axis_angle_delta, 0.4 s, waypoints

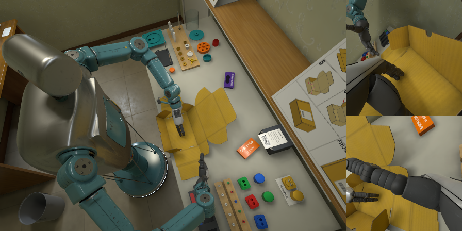R 413 -243 97, -44 86 -27, 71 14 -69, 95, tips 116 11 65, 23 120 117, 4 123 122. L 415 3 15, 1 -3 -100, 2 100 -3, 96, tips 15 11 122, 21 -106 124, 4 -106 125. Base. Camera 388 -440 993, 1 47 -88, 96 -26 -13

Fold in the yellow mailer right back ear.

right position: 6.8 3.3 -2.6; rotation: -0.70 -0.60 -0.38 1.7; gripper: 9.6; thumb: 0.0 0.0 0.0; index: 0.0 0.1 0.0; middle: 0.1 -0.1 0.0
left position: 0.0 0.2 -1.0; rotation: 0.85 0.42 0.31 1.9; thumb: 0.2 -0.4 0.1; index: 0.0 0.0 0.0; middle: -0.2 0.0 0.2
